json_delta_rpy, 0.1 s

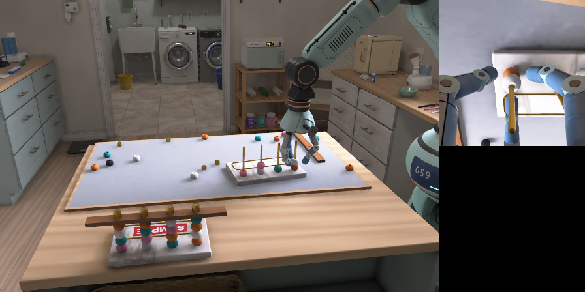R 521 -132 61, 1 0 -100, 76 -65 1, 40, tips 0 -28 147, 25 14 146, -24 14 146. Base. Camera 1140 684 516, -39 -84 -38, -91 43 -1

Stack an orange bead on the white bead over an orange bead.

{"arm": {"position": {"x": 0.0, "y": 0.0, "z": 15.5}}}
